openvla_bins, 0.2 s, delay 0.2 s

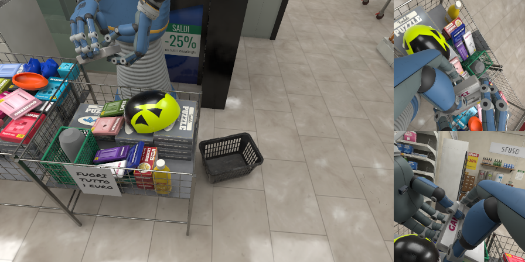R -397 -349 993, 31 89 33, -10 37 -92, 154, tips 25 -24 194, 37 168 198, 7 163 200, -22 163 194. L -369 -342 986, -95 24 21, -31 -87 -38, 34, tips 27 -46 198, 37 -106 200, 7 -106 200, -22 -106 194. Camera 1644, 6 -64 -77

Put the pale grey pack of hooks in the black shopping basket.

128 128 128 128 128 128 255 128 118 124 128 134 126 128 132 128 128 131 128 128 128 128 128 128 128 25 128 128 128 128 128 128 128 128 128 128 128 128
